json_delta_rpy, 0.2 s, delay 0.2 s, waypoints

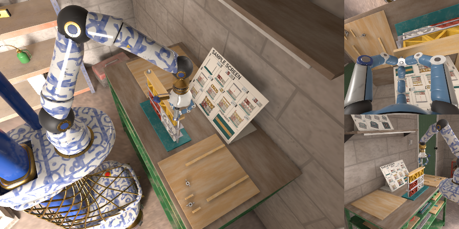R 486 -126 256, -1 -1 -100, 71 70 -1, 18, tips 0 -17 132, 15 8 132, -14 8 132. Base. Camera 202 -577 992, 28 51 -81, 88 -48 0

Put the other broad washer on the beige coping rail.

{"arm": {"position": {"x": 0.2, "y": 0.1, "z": -8.2}, "rotation": {"roll": 0.0, "pitch": -0.1, "yaw": -0.5}, "grip": 0.02, "thumb": {"thumb_x": 0.0, "thumb_y": 2.0, "thumb_z": -1.6}, "index": {"index_x": -4.0, "index_y": -2.1, "index_z": -2.5}, "middle": {"middle_x": 4.1, "middle_y": -2.1, "middle_z": -2.6}}, "base": {"forward": -0.1, "left": 0.6, "turn_left": 0.0}}
